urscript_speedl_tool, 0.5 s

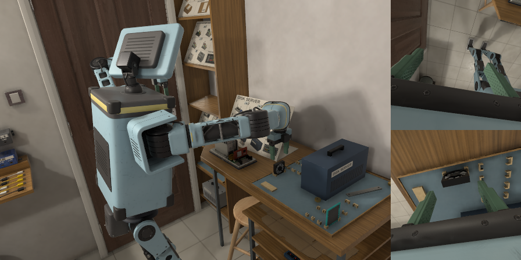R 322 675 1211, 0 100 -1, 86 1 52, 76. L -243 442 1616, 0 100 0, 51 0 -86, 110. Base. Camera 791, -4 39 92, 99 12 0

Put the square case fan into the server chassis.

speedl(in_tool([0.003, -0.001, 0.102, -0.02, 0.02, 0.01]), a=5) # right
rq_move(80) # right
speedl(in_tool([0.000, 0.000, 0.000, 0.00, 0.00, 0.00]), a=5) # left
rq_move(0) # left
set_base([0.000, 0.000, 0.000])
